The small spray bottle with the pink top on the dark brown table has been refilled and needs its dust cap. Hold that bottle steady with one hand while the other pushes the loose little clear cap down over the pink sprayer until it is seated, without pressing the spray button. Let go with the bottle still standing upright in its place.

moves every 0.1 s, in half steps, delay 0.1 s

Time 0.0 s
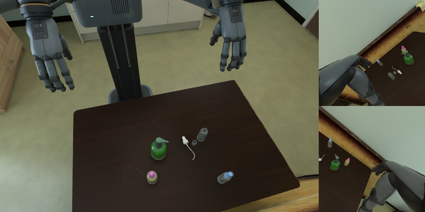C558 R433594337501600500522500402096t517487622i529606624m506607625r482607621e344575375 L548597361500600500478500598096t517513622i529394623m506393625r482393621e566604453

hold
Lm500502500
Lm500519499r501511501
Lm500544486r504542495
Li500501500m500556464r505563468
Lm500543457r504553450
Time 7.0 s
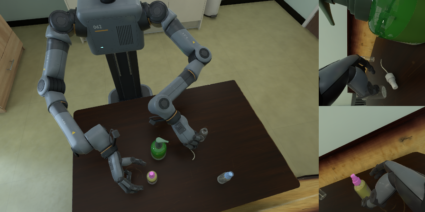C558 R482677282586550489487500401070t517503624i527589625m506590625r487541567e379657371 L538678321564576510467515593019t517478623i526429625m506456575r487460566e548649415

L493470552496486526500
L493472552493484528500
L494480548494484526500
L492500547496488522500
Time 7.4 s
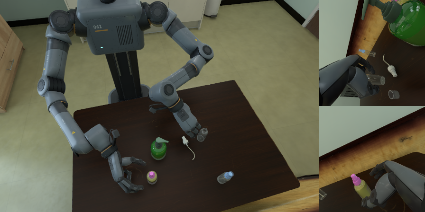C558 R482677282586550489487500401070t517503624i527589625m506590625r487541567e379657371 L536673331548587511456513589019t517478623i526429625m506456575r487460566e552651421

L492518543499492514500e513512533
L495532528499496506500
L499536512
L500526502
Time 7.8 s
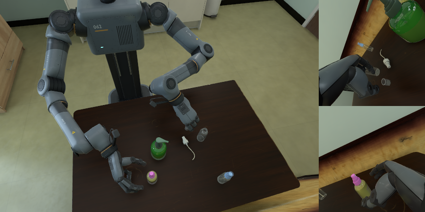C558 R482677282586550489487500401070t517503624i527589625m506590625r487541567e379657371 L535677339539591512451510586019t517478623i526429625m506456575r487460566e554653427

hold
L498502500
hold
hold
hold
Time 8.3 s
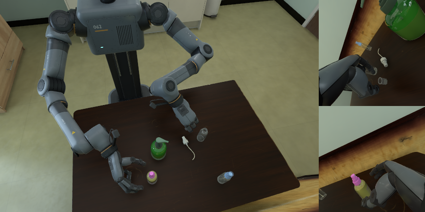C558 R482677282586550489487500401070t517503624i527589625m506590625r487541567e379657371 L535680339539591512451510586019t517478623i526429625m506456575r487460566e554655428

L500514500
L500530502
L500534502
L500530500
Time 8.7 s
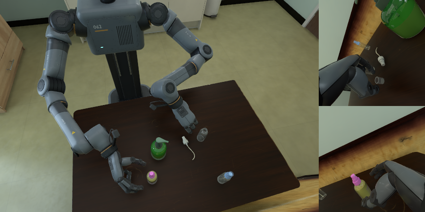C558 R482677282586550489487500401070t517503624i527589625m506590625r487541567e379657371 L534684339539591512451510586019t517478623i526429625m506456575r487460566e554656429

L500518500
hold
hold
Lt500498500i500503500
Lt500495500i500505500
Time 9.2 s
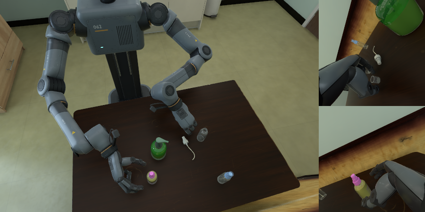C558 R482677282586550489487500401070t517503624i527589625m506590625r487541567e379657371 L535687339539591512451510586019t517478623i526429625m506456575r487460566e554657430

hold
Lt500496500i500505500
Lt500497500i500505500
Lt500497500i500505500
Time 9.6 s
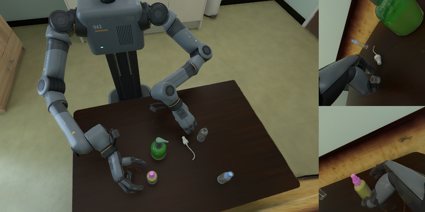C558 R482677282586550489487500401070t517503624i527589625m506590625r487541567e379657371 L535687339539591512451510586011t517473623i525435625m506456575r487460566e554657430

Lt500497500i500505500
Lt500497500i500505500
Lt500501500i500501499
Lt500497499i499505498m500500499
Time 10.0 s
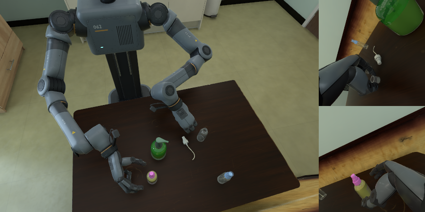C558 R482677282586550489487500401070t517503624i527589625m506590625r487541567e379657371 L535687339539591512451510586007t517472624i525439626m506456575r487460566e554657430

Lt501492498i500508497m500500497r500500497
Lt501489497i499509497
L500498500m500500497r500500497
L500488500i499509497m500500497r500500497
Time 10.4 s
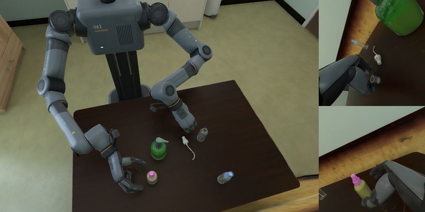C558 R482677282586550489487500401070t517503624i527589625m506590625r487541567e379657371 L535687339539591512451510586006t516471623i525441624m506456572r487460564e554657430

L496476500500500502500t502494499i499506498m500500497r500500497
L482468498499502510500t502497500i500503499m500500497r500500497
L468464497496502520500m500500497r500499498
L466474499493502528500
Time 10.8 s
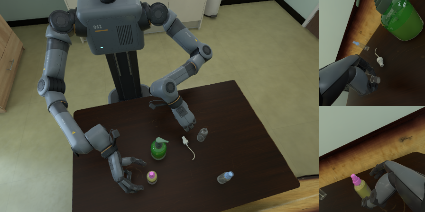C558 R482677282586550489487500401070t517503624i527589625m506590625r487541567e379657371 L532682339535593511451508587006t516471623i525440624m506456568r487460560e554656429

L470490499493504533500m500500499e502508516
L468500499492506537500
L464500499490504537500
L458502498490504537500
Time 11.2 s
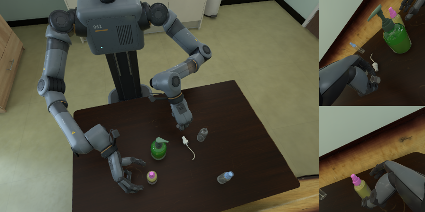C558 R482677282586550489487500401070t517503624i527589625m506590625r487541567e379657371 L524680338510599505452501588007t517471623i525440625m506456567r487459560e553658431

L456502498491506535500
L454502498491506535500
L454502498492504537500
L454504498492504537500
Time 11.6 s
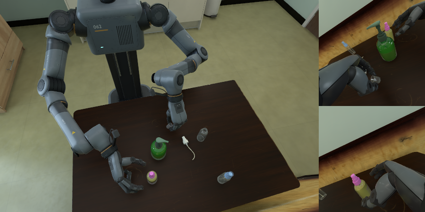C558 R482677282586550489487500401070t517503624i527589625m506590625r487541567e379657371 L513680338483599498456494590007t517471623i525440625m506456567r487459560e551664435

L456504498490504537500
L460504496490504537500
L464506497492506537500
L468508499493506535500
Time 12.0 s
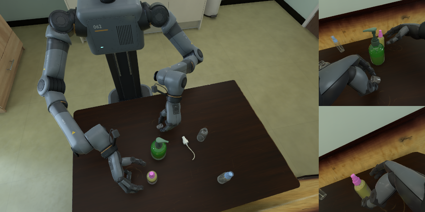C558 R482677282586550489487500401070t517503624i527589625m506590625r487541567e379657371 L503681337457590493462488592007t517471623i525440625m506456567r487459560e547671440

L470512499491504531500
L474522500494502526500
L478528498496502518500
L486520499
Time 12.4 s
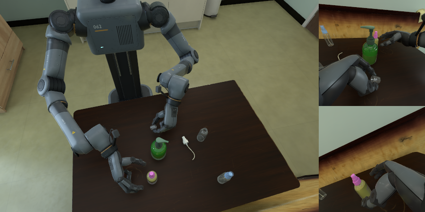C558 R482677282586550489487500401070t517503624i527589625m506590625r487541567e379657371 L497684336438578491468485593007t517471623i525440625m506456567r487459560e542677445

hold
hold
hold
R514508497 L502508500
R529514495 L502516500
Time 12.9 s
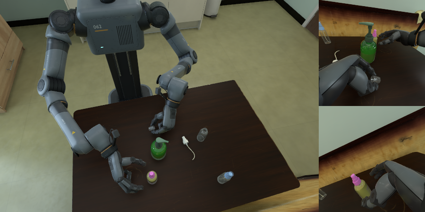C558 R482677282586550489487500401070t517503624i527589625m506590625r487541567e379657371 L495686336437577491468485594007t517471623i525440625m506456567r487459560e541678446

R535516493 L502518500
R533512495 L504512500t501497499i500503499m500500501
R530510497 L502506500t500499500i500501500m500500501
R528508497 Lt500501500i500499500m500500499
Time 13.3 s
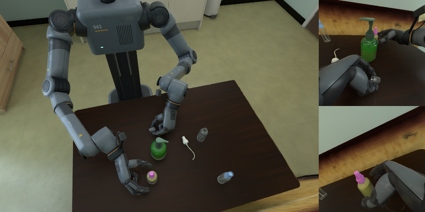C558 R488680280586550489487500401070t517504624i527589625m506590625r487541567e386657370 L496689336437577491468485594007t517471623i525440625m506456567r487459560e541678447

R518506498 Lt500501500i500499500m500500499
Lt500502500i500498500
L500500500t500503500i500497500
Rt500503500i500498500m500497500 Lt500505500i500494500m500500502r500500501
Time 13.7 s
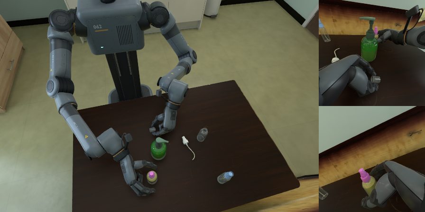C558 R492682280586550489487500401070t517504624i527589625m506590625r487541567e390656370 L496689336437577491468485594009t516473623i525438625m506456567r487459560e541678447

Rt500505500i500496500m500495500 L500498500501500494500t500503500i500494500m500500505r500501504
L498498500501500486500m500500506r500501505
Rt500505500i500496500m500495500 L496496500504500476500m500500505r500501505
Rt500504500i500496500m500495500 L492494501505500468500i500499500m500500504
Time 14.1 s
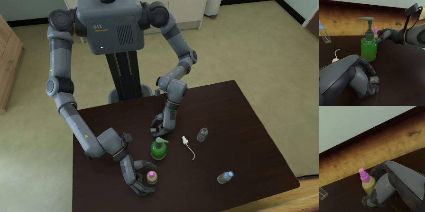C558 R492682280586550489487500401062t517507624i527586625m506586625r487541567e390656370 L496689336441580491468486594016t516476623i525432625m506456571r487460563e541678446

Rt500504500i500496500m500495500 L492494499505500464500i500499500r500500502
Rt500504500i500495500m500494500 L494496499506500462500
Rt500504500i500495500m500494500 L494496499505500464500
Rt500504500i500495500m500494500 L492496499505500464500
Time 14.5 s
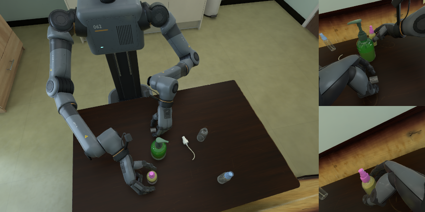C558 R492682280586550489487500401052t517512624i527582625m506580625r487541567e390656370 L495689336463593495465491593016t516477623i526431625m506456575r487460566e542674438

Rt500504500i500495500m500494500 L492496497505500464500
Rt500504500i500495500m500494500 L492496497505502464500
Rt500504500i499495500m500494500 L492496499505502464500e498476456
Rt500504500i499494500m500494500 L492496499505500464500
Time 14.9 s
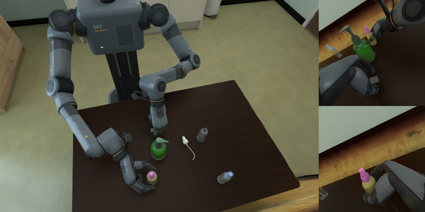C558 R492682280586550489487500401041t517516624i526575625m506572625r487541567e390656370 L495688336488599498463497593016t516477623i526431625m506456575r487460566e542671429

Rt500499500i499494500m500499499 L494498499505500464500
Ri499494500 L492500499505500464500
Ri499494500 L492500499505500464500
Ri499494500 L492500497505500464500
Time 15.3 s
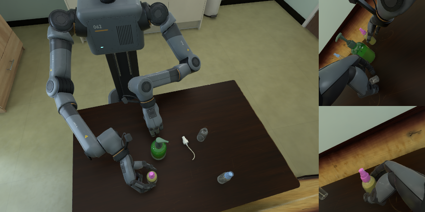C558 R492682280586550489487500401037t517516624i525568625m506570625r487541567e390656370 L494687336515599502463504593016t516477623i526431625m506456575r487460566e539666420

Rt500504500i500498500m500499500 L492500497505500464500
Rt500509499i500498499m500497500r500500499 L492500499505500464500
Rt500511498m500497499r500500497 L492500499505500464500
Rt501511499i500495499m500495499 L492502497505502464500e469492471
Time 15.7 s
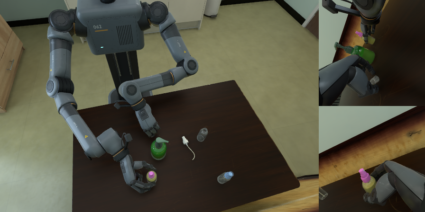C558 R492682280586550489487500401035t517517624i525566625m506569624r487541566e390656370 L493687336541591506465510593016t516477623i526431625m506456575r487460566e534663411

Rt501509499i500494499r500500497 L490502497503502464500e436546500
Rr500500497 L492504499505500464500e414576522
L494506501505498464500e422560521
Rt501510499r500500497 L494504501505500464500e445532509
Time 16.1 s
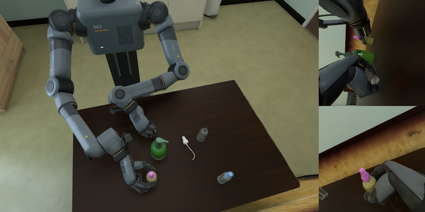C558 R492682280586550489487500401033t517518624i525566625m506569625r487541563e390656370 L492687335564576509469515594016t516477623i526431625m506456575r487460566e522670410

Rr500500497 L494504499505500470500e464518503
L496504500502500478500e476510502
Rr500501497 L498502500501500488500
hold
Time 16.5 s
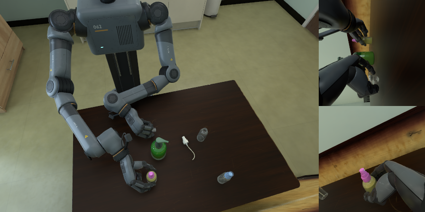C558 R492682280586550489487500401033t517518624i525566625m506569625r487541559e390656370 L491687335579560512472519594016t516477623i526431625m506456575r487460566e513675411

Rt500511498m500495498
Ri500494498r500501499
Rt501513498i499493498m500494498 L502500500
Rt501518496i499491497m500492497 L504502500499500512500e499514516
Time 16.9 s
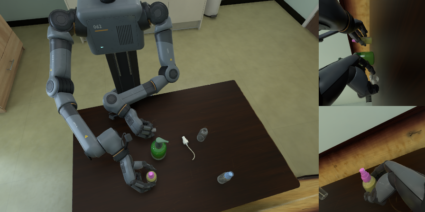C558 R492682280586550489487500401032t517518624i525565625m506569624r487542557e390656370 L491687336580559512472519594016t516477623i526431625m506456575r487460566e512675411

Rt502519496m500491497 L508506501496500524500e493526529
Rt502520496i499490497 L506504501496500518500e494520524
Rm500490497 Lt501500500
hold
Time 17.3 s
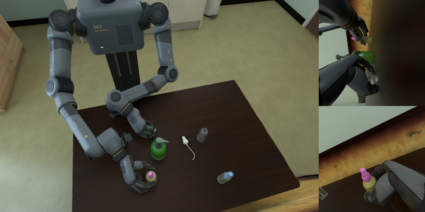C558 R492681280586550489487500401031t517519623i525565625m506568624r486542557e390656370 L492688336573568511470517594016t516476623i526431625m506456575r487460566e511678415

Rm500490497 L500502500500500500500t501497500i500502500
Rt501517496 Lt501495500i499504500
hold
Lt501496500i499504500
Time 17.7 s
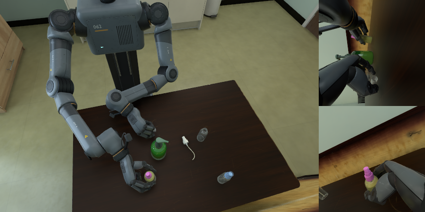C558 R492681280586550489487500401027t517522623i525562624m506567624r486542557e390656370 L492688336573568511470517594014t516475623i525433625m506456575r487460566e511678415

Lt501496500i500505500
hold
Lt501496500i500506500
Lt500496500i499506500
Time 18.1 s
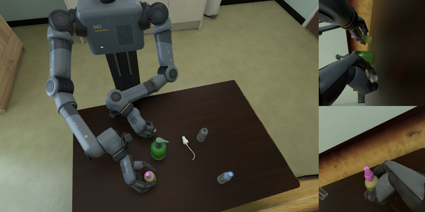C558 R492681280586550489487500401026t517522623i525562624m506568624r486542557e390656370 L492688336573568510470518594007t516470623i525436625m506456575r487460566e511678415

Lt501497499i500505498
L502502500t501491497i499512495m500500497r500500498
Lt502484494i499517492r500500497
Lt502483494i498517493m500500497
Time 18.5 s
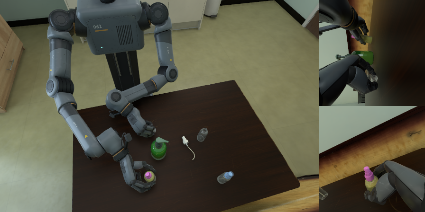C558 R492681280586550489487500401026t517522623i525562624m506568624r486542557e390656370 L492688335573568510470518594005t516469623i525439625m506456574r487460566e511678415

L500500500t503483495m500500497r500500497
Rt500517496 L500490500m500500497r500500497
L500476500500500502500t505486496i499514495m500500497
L500450500499502510500t504492498i499508498m500500497r500500497
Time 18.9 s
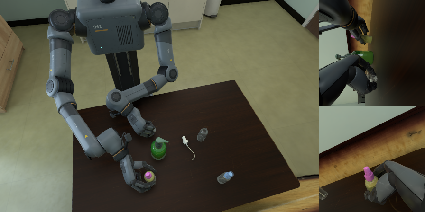C558 R492681280586550489487500401026t517522623i525562624m506568624r486542557e390656370 L493688336573568511470517594003t514468623i525440624m506456570r487460562e511678415

L502426500498502520500t504493498i499507498m500500497
L502404500499502528500m500500497r500499497e483490484
L504392500499502534500t503491498i499510497m500500497e451498485
L504388498497502536500t503489497i499511496r500499498e419498482
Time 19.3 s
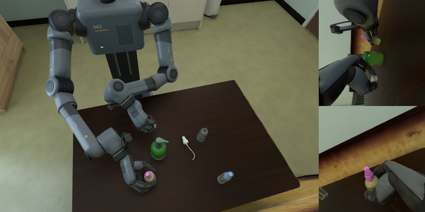C558 R492681280586550489487500401026t517522623i525562624m506568624r486542557e390656370 L493673335563577509469514594004t516468623i525439625m506456566r487459559e510676413

L506392497497502534500t503487496i499513495m500499498r500499499e402486477
L508404483497504534500t503485496i499515495r500499499e415468464
L507424467497504536500t503484495i498516494r500499499e444454457
L508452453497502536500t504486496i499514495e484454458
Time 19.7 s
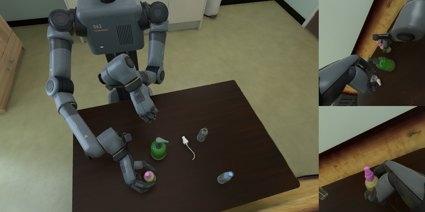C558 R492681280586550489487500401026t517522623i525562624m506568624r486542557e390656370 L493651334540592507468507595004t516468623i525439625m506455564r487458557e492673407

L509474443497502536500t504488496i499512495e516458463
L510488433497504536500t504486496i499514495e531462467
L509496423496504538500t504484495i499516494e537462469
L510502419496502538500t504483495i499517494e541462472
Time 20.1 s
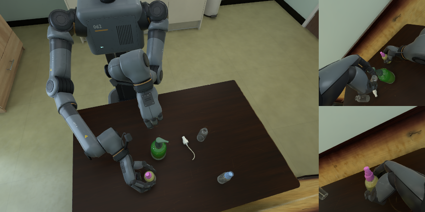C558 R492681280586550489487500401026t517522623i525562624m506568624r486542557e390656370 L494644322513599505470500595004t516468623i525439625m506455564r486457556e492663399

L510502419496502538500e542462476
L510502417496502538500e544460478
L512504417496502538500e544456480
L511506421494502538500e544456482
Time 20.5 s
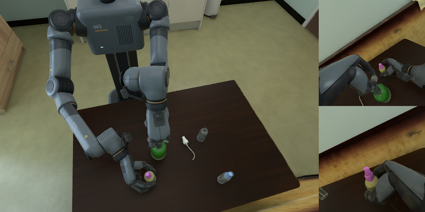C558 R492681280586550489487500401026t517522623i525562624m506568624r486542557e390656370 L495644304485599503473493596004t516468623i525439625m506455563r486457556e501654392

L511506425494502540500e540454484
Rt499517496m500489496 L510512437496502540500e535464493
L511522449496500538500e528476497
L512542461496500538500e524496504
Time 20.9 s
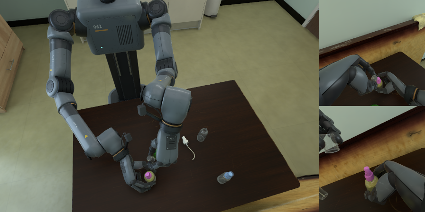C558 R492681280586550489487500401026t517522623i525562624m506568624r486542557e390656370 L495645288458591502478488597004t516468623i525439625m506455563r486457556e508644389

L511558469497500536500e516508505
L508560481497500530500e515518511
L507550493498500522500e519520512
L504528498499500512500t504486496i499514495
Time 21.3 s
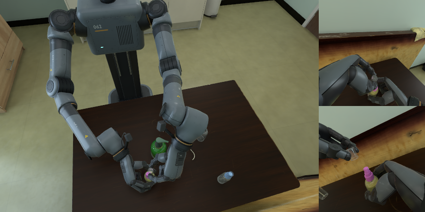C558 R492681280586550489487500401026t516522623i525562624m506567624r486542557e390656370 L496655282436577501483484597004t516468623i525439625m506455563r486457556e512643389

Lt504491498i499509497
Lt503493498i499507497
L500502500498500500500t503493498
L500502500
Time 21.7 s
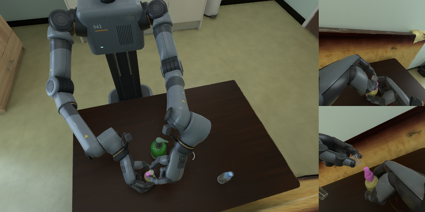C558 R492681280586550489487500401026t516522623i525562624m506567624r486542557e390656370 L496658281432573501484484597005t517469623i525439625m506455563r486457556e514645390

hold
hold
R502500500497500506500i500494499
R504502502495500512500
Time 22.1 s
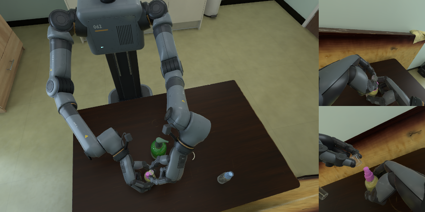C558 R492681280586550489487500401026t516522623i525562624m506567624r486542557e390656370 L496658281432573500484485598005t517469623i525439624m506455563r486457556e514645391

R506502503495500514500
R506500503495500512500
R504500500497500508500
hold
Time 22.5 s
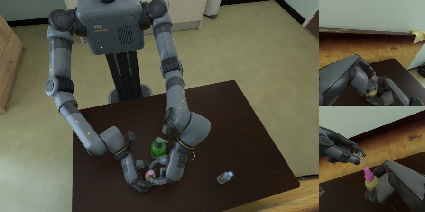C558 R493682280581557487487495401026t516522623i525562625m506567624r486542557e390654369 L496658281432573500484485598005t517469623i525439624m506455563r486457556e514645391

R502502500
hold
hold
L498504502
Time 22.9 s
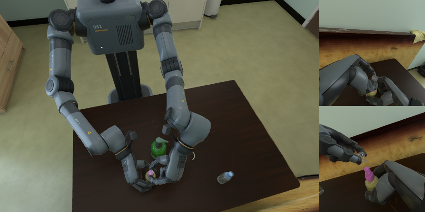C558 R493682280580558487487495401026t516522623i525562624m506567624r486542557e391654369 L496658281432573500484485598005t517469623i525439624m506455563r486457556e514645391

L495510506
L493512505
L495510506
L498514504
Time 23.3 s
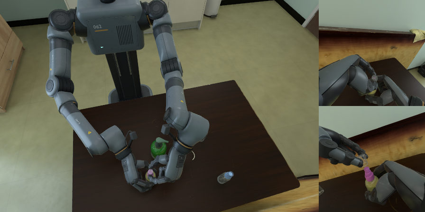C558 R493682280580558487487495401026t516522623i525562624m506567624r486542557e391654369 L495660282432573500484485598005t517469623i525439624m506455563r486457556e514648391

Rt501517496 L498516500
L500514498
L500512500
L500508500
